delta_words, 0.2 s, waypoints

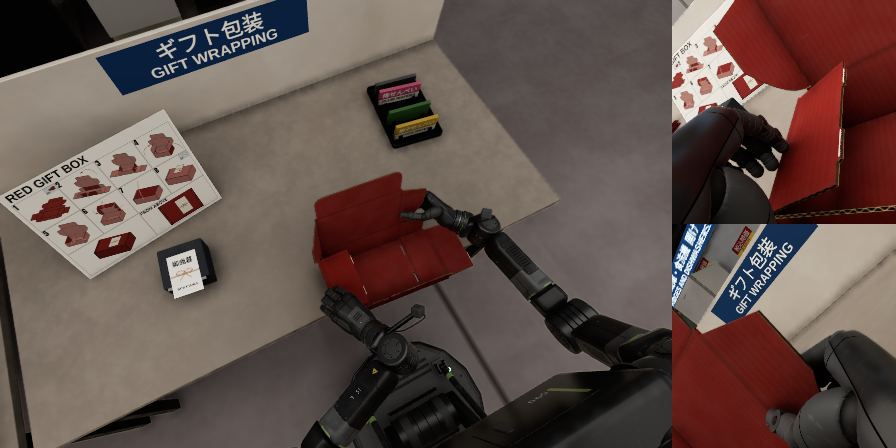R 184 909 418, -95 -1 -30, -29 -8 95, 0, tips 16 41 123, 22 56 124, 5 51 124, -12 48 120, -27 52 109. L 27 957 182, -25 94 24, 66 34 -66, 61, tips 13 -9 124, 21 -90 126, 4 -79 125, -12 -80 121, -27 -82 109. Base. Camera 1818, 1 92 39, 100 -1 0

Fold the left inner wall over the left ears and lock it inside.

R right 3 near 13 tipaway 2 cw 1 tipleft 1t497523489i499492497m500486491r500500501l500500500 L right 7 down 2 away 2 tipnear 1 cw 11 close 1t502498500i500500500m500500500r500500500l500500500 B500500500
